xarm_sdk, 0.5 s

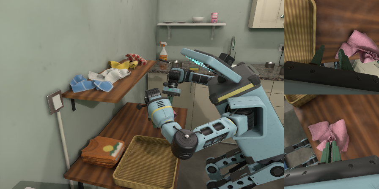R 458 -32 937, 10 41 -91, 97 -26 -1, 5. L 501 180 916, -4 -31 -95, -8 -95 31, 40. Base. Camera 321 1162 1491, 24 -90 -37, -97 -26 -1
right.set_servo_cartesian([458.0, -32.0, 936.6, -179.5, -24.9, 75.0])
right.set_gripper_position(38)
left.set_servo_cartesian([500.6, 180.1, 915.8, 161.8, 0.6, -5.2])
left.set_gripper_position(308)
base.move(0.0, 0.0, 0.0)

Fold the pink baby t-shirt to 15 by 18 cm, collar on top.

right.set_servo_cartesian([457.9, -32.0, 936.5, -179.5, -24.9, 75.0])
right.set_gripper_position(15)
left.set_servo_cartesian([497.4, 111.7, 882.5, 147.0, 0.0, -8.9])
